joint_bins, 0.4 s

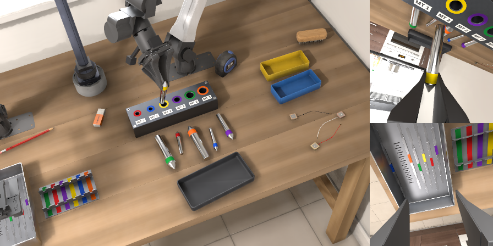R joints 0 22 77 79 89 1, 396 -296 122, 3 2 -100, 2 100 2, 75. L joints 66 -36 132 64 144 75, 233 185 154, 82 14 -56, -25 96 -13, 17. Camera 1104 14 1154, -58 14 -80, 35 93 -9

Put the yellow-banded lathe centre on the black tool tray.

128 128 128 128 128 128 255 48 138 113 102 66 100 25
